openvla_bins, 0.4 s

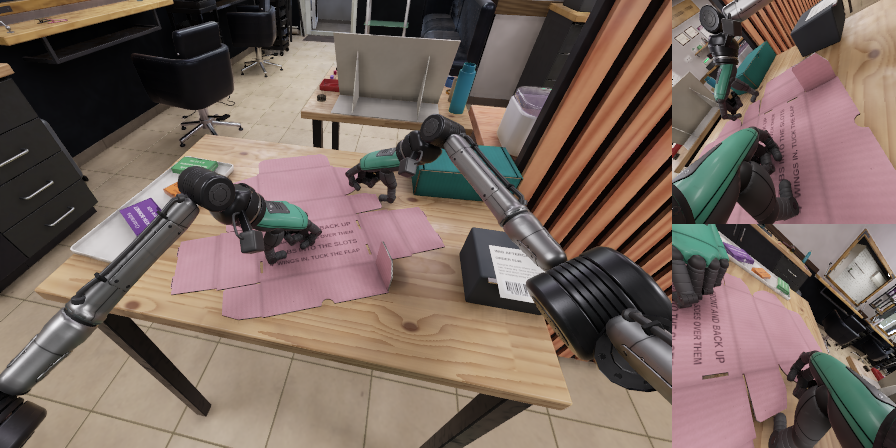R 76 -65 685, -9 68 73, -85 -44 31, 30, tips 14 16 107, 16 77 108, 7 44 74, -10 40 66, -22 39 60. L -81 58 568, -1 71 71, -83 38 -40, 16, tips 16 -25 103, 18 -68 105, 6 -44 73, -10 -41 65, -21 -40 58. Base. Head -6 34. Camera 433, 2 -72 -69

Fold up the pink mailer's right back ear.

112 111 106 128 129 128 76 130 128 128 128 128 128 128 128 128 128 128 128 128 128 128 128 128 128 128 128 128 54 128 128 128 128 128 128 128 128 128 128 128 128 128 128 128 128 128 128 128 128
